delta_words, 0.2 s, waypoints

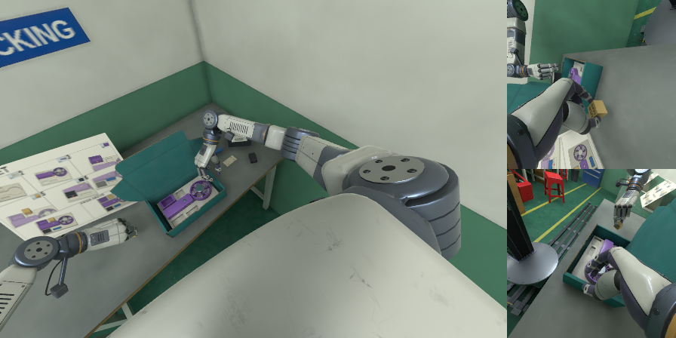R -161 617 381, 22 95 -21, -69 0 -72, 20, tips 15 29 124, 24 64 126, 7 65 126, -10 40 66, -22 39 59. L -446 648 161, -14 89 42, -96 -2 -27, 15, tips 15 -26 124, 16 -68 125, 7 -44 69, -10 -40 61, -21 -39 55. Base. Camera 1518, 0 83 56, 100 0 0

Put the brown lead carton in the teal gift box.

R right 0 close 1t500500500i500500500r500500500l500500499 L right 29 up 33 away 32 tipnear 1 ccw 3 tipleft 4 close 14t501491498i501509498m500500498r500500499l500500499 B500499500
